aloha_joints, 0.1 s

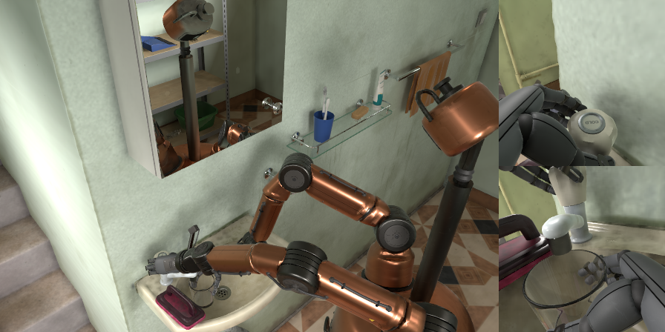R joints 5 55 -12 106 -42 -48 74, 594 -119 883, 32 80 -50, 92 -38 -1, 68, tips 13 -1 105, 18 80 105, 3 80 105, -11 78 102. L joints -21 66 -1 64 77 -10 -30, 710 -126 998, 29 -68 -67, -92 -39 -1, 56, tips 12 -5 104, 18 -74 105, 3 -74 105, -10 -74 102. Torso joints 121. Camera 406 767 1980, 4 -82 -57, -100 -4 0
[-0.365, 1.148, -0.019, 1.125, 1.335, -0.168, -0.530, 0.69, 0.012, -0.005, 0.104, 0.018, -0.074, 0.105, 0.003, -0.074, 0.105, -0.010, -0.074, 0.102, 0.088, 0.967, -0.212, 1.848, -0.725, -0.839, 1.292, 0.85, 0.013, -0.001, 0.105, 0.018, 0.080, 0.105, 0.003, 0.080, 0.105, -0.011, 0.078, 0.102, 0.121]

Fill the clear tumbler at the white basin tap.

[-0.364, 1.147, -0.016, 1.128, 1.326, -0.170, -0.523, 0.59, 0.013, -0.009, 0.104, 0.018, -0.069, 0.105, 0.003, -0.069, 0.105, -0.010, -0.069, 0.102, 0.085, 0.971, -0.209, 1.835, -0.722, -0.831, 1.295, 0.66, 0.015, 0.044, 0.097, 0.018, 0.057, 0.105, 0.003, 0.066, 0.104, -0.011, 0.070, 0.102, 0.121]
